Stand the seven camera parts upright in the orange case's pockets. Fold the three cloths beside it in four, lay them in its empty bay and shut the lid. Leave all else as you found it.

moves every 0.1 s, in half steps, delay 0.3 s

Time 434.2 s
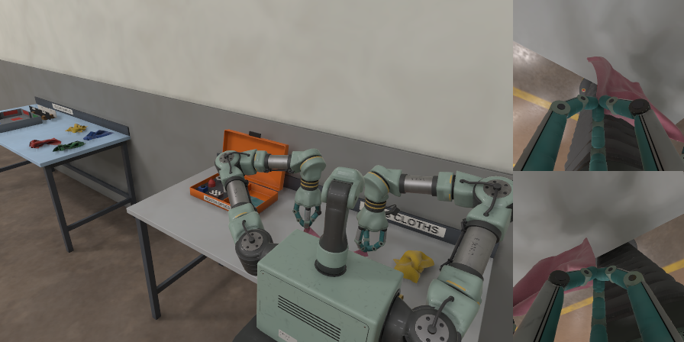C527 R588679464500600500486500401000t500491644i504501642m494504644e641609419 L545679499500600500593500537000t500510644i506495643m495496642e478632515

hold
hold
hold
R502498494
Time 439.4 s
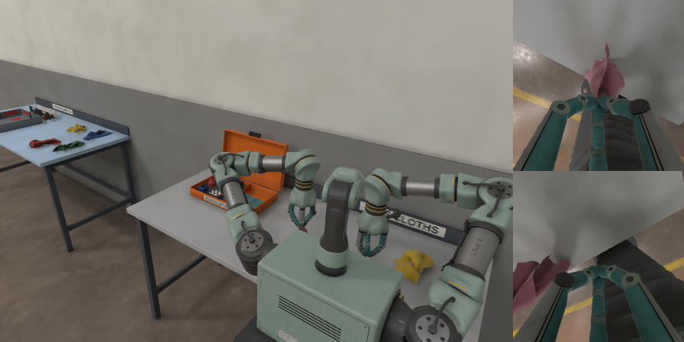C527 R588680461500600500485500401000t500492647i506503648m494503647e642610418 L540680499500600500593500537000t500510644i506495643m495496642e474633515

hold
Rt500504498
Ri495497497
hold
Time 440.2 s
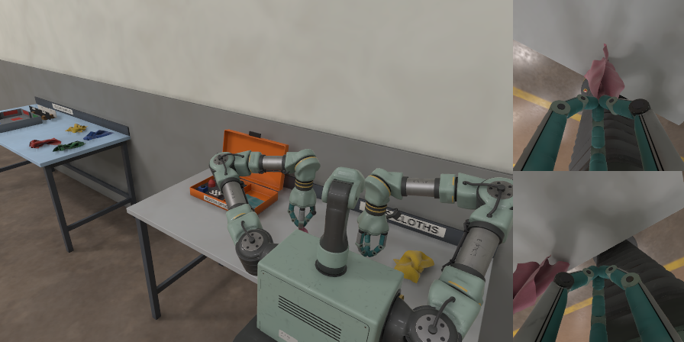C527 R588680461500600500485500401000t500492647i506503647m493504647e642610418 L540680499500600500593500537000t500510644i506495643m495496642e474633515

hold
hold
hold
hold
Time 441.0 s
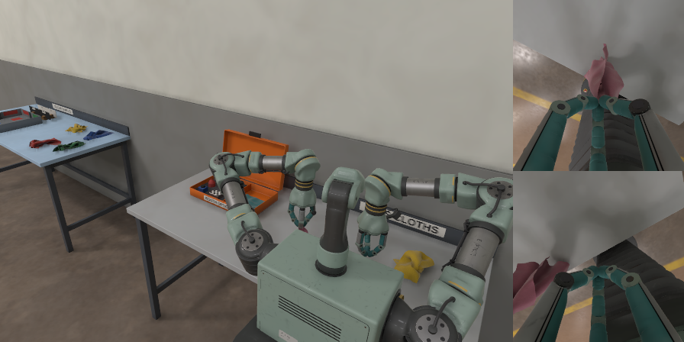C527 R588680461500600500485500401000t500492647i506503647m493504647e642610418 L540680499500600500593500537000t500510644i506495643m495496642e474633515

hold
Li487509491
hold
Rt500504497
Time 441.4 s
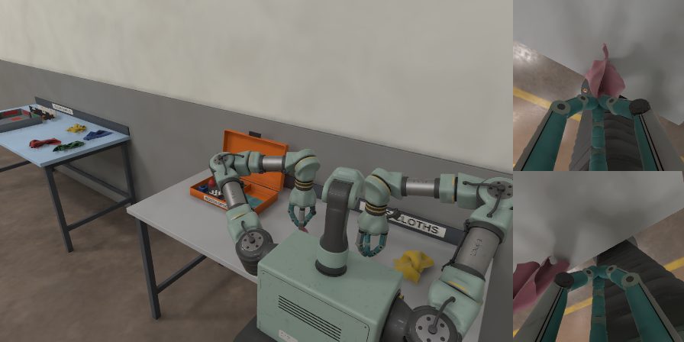C527 R588680461500600500485500401000t500492647i506504647m493504647e642610418 L540680499500600500593500537000t500510644i506495643m495496642e474633515

hold
Lt500489494
Rt500504498
hold
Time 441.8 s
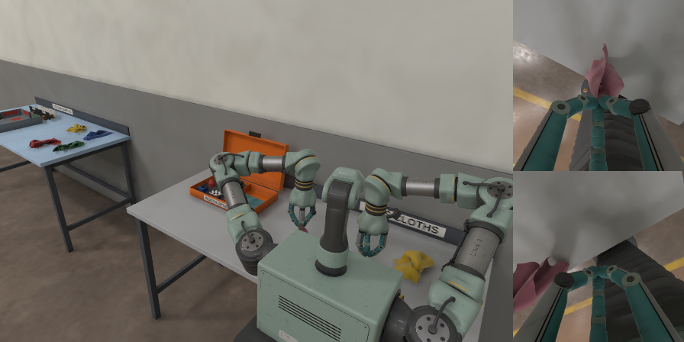C527 R588680461500600500485500401000t500492647i506504647m494504647e642610418 L540680499500600500593500537000t500510644i506495643m495497642e474633515

hold
hold
hold
hold
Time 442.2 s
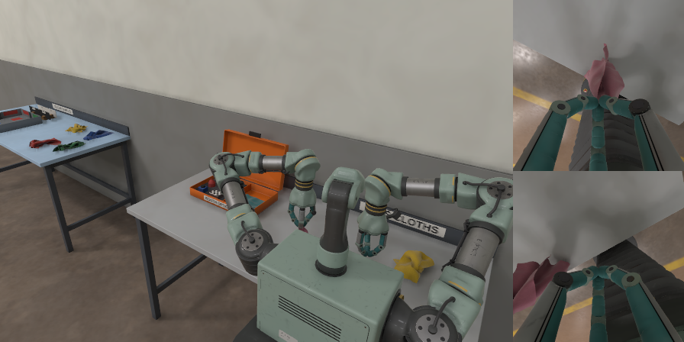C527 R588680461500600500485500401000t500492647i506503647m494503647e642610418 L540680499500600500593500537000t500510644i506495643m495496642e474633515

Rm504497497
Ri496498497
hold
Rt500502499i497499498m503498498 L500496497
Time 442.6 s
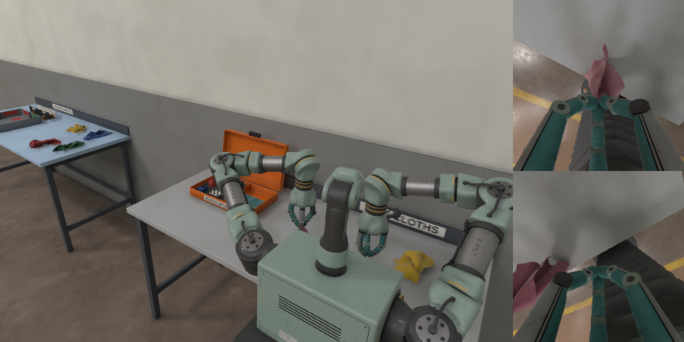C527 R588680461500600500485500401000t500492647i506503647m493503647e642610418 L540680499500600500593500537000t500510644i506495643m495496642e474633515

R502498497502500501500t500490501i508505501m492504501 L501492498500504500500
R502500497503500502500t500478501i523513501m477513501 L506484499500508500500
Rt500469500i527516500m473515500 L510472503500514500500
R504500498506498502500t500475499i524514500m477513499 L516460505500520500500
R507500498507498503500t500486499i513508499m487508499 L521450509500526500500
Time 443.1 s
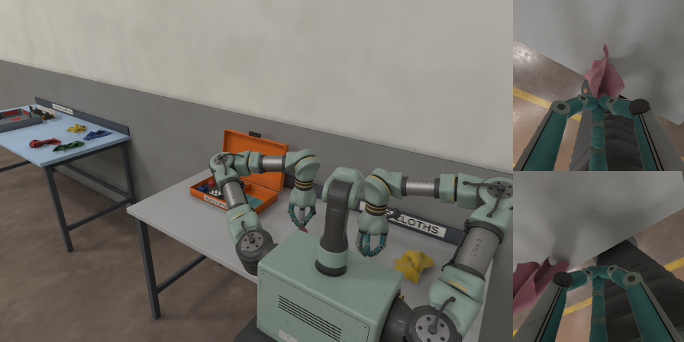C527 R588680461500600500485500401006t500488647i509505647m491505647e643610417 L540680499500600500593500536000t500510644i506495643m495496642e474633514

R508502499511496506500 L527446511500530500500
R510504497514496508500t500499500 L532446511501532498500
R511504499517496508500 L537454509501534498500
R513504500518496509500t500501500i500499500m501500500 L532464505501536498500
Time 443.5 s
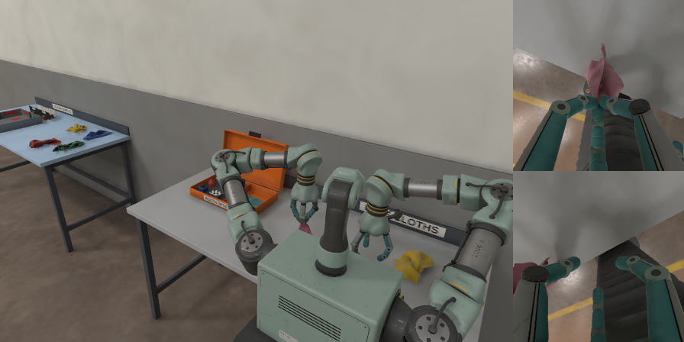C527 R589680461499600503486503401063t500460647i534520647m466519647e644610417 L542675500500600500596500528000t500510644i506495643m495496642e475630514

R514506501520496511500 L526476503502540501500
R516508500520496511500 L522482502502542501500
R517508501521496512500 L520486501500542500500
R517506501521496512500 L523488500500542500500
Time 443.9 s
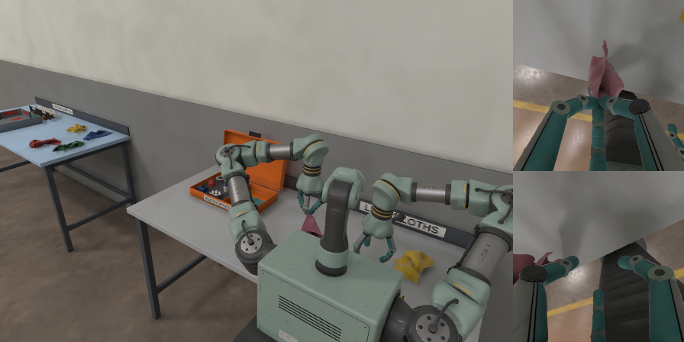C527 R591681462494599512488511401066t500459647i536521647m465520647e650614412 L548668502500600500600500507000t500510644i506495643m495497642e481624514

R517508501521494512500 L523490500500542500500
R517506501521494512500 L524492499500544500500
R517508501521494512500 L526492500500544500500
R517506501521496512500 L526492500500544500500
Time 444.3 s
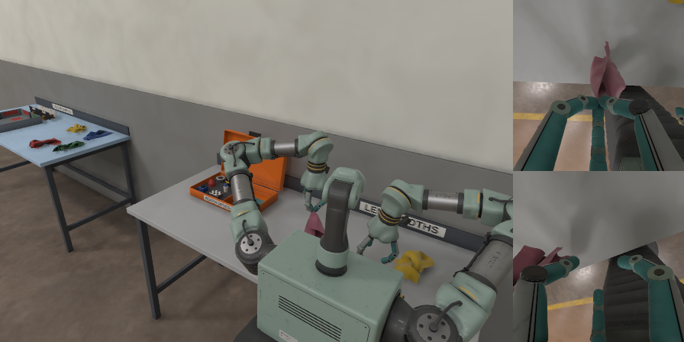C527 R593683463487597522489521403065t500460647i536520647m465520647e657619407 L551666503500600500599500485000t500510644i506495643m495497642e484622513

R514508501521496512500 L526492500501542498500
R514508501521496512500 L526492500501542498500
R516508502521494512500 L527494498501542498500
R517508501521494512500 L526494500500542500500
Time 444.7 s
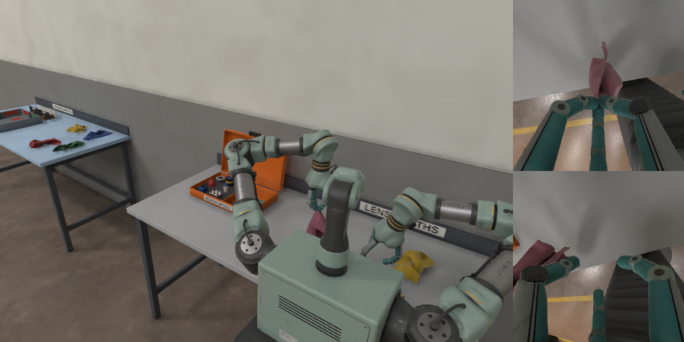C527 R595684464480593532490531405065t500460647i536520647m465520647e663625401 L555665503500600500592500462000t500510644i506495643m495497642e488620513

R517508501522494510500 L526494500500544500500
R516508500521496512500 L526494500500544500500
R514508501521496512500 L527492501500544500500
R516508502521496512500 L526494500500544500500
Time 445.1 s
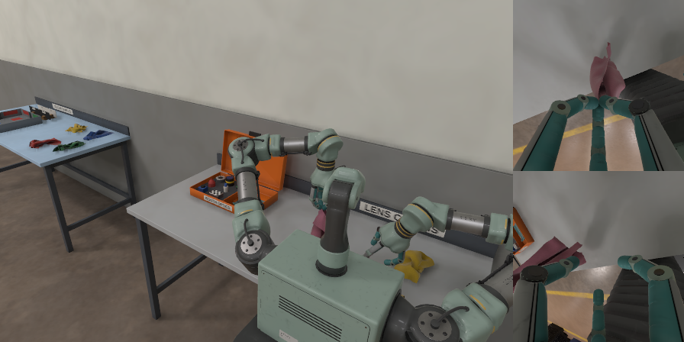C527 R598686465473587542491541409065t500460647i536520647m465520647e668631395 L559664504500600500581500442000t500510644i506495643m495497642e491618513

R516508502521494512500 L526494500500542500500
R516508502521494512500 L526494500500542500500
R516508502521496512500 L526494500500542500500
R516508502522496510500 L527492501500544500500
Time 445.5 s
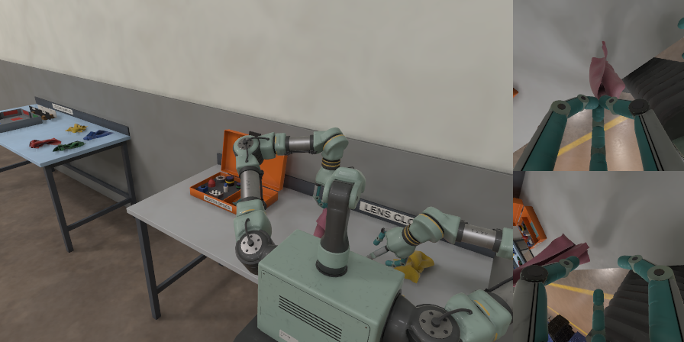C527 R600687466468581550490549413065t500460647i536520647m465520647e671637390 L563664504500600500568500426000t500510644i506495643m495497642e494617513

R514510501524496512500 L526494500501544498500
R514510501523494513500 L526494500501544498500
R514510501521494512500 L526494500501542498500
R515508504521496512500e507540459 L526494500500542500500e522496497
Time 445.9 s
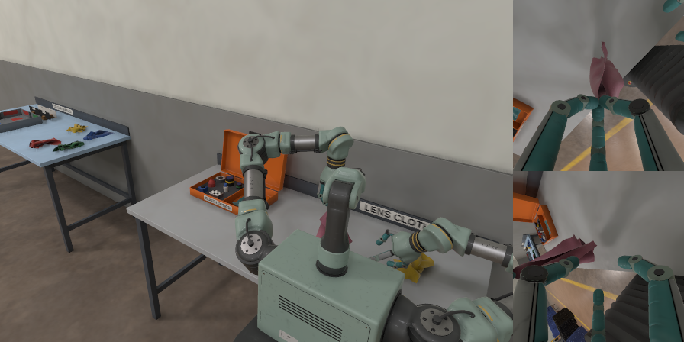C527 R603688467461571558489559420065t500460647i536520647m465520647e675647381 L568663505500600500546500411000t500510644i506495643m495497642e499615512

R515508504521496512500 L527494501500542500500
R515508504521496512500 L524494502500544500500
R513510503520496511500 L524494502500544500500
R513508503520496511500 L524494502500544500500
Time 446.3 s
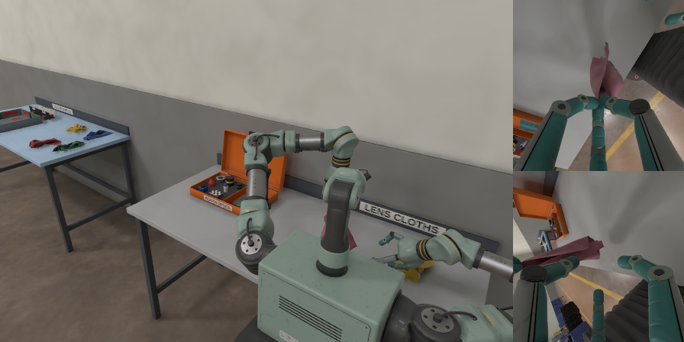C527 R605690468455561565487567427065t500460647i536520647m465520647e676654375 L572663505500600500525500403000t500510644i506495643m495497642e503614511

R512506502518496509500 L524494502500542500500
R510506500517496508500 L524494502500542500500
R507504501513498506500 L523494500500538500500m512507492
R504502501509498505500 L518494499501534498500
